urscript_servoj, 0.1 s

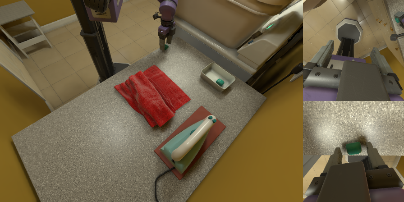R joints 159 -12 -10 124 33 -39 21, 430 -286 28, 8 -5 -100, -56 -83 0, 63. L joints 140 13 85 87 96 122 -147, 358 -28 310, 0 0 -100, 0 -100 0, 94. Torso joints 721. Camera 351 -990 586, 2 49 -87, 100 5 5
servoj([2.7680, -0.2163, -0.1792, 2.1708, 0.5812, -0.6793, 0.3580]) # right
rq_move(84) # right
servoj([2.4433, 0.2318, 1.4808, 1.5258, 1.6784, 2.1344, -2.5570]) # left
rq_move(0) # left
set_torso([0.721])

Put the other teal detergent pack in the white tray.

servoj([2.7362, -0.2065, -0.1752, 2.1758, 0.5787, -0.6300, 0.3397]) # right
servoj([2.4441, 0.2333, 1.4821, 1.5286, 1.6791, 2.1344, -2.5551]) # left
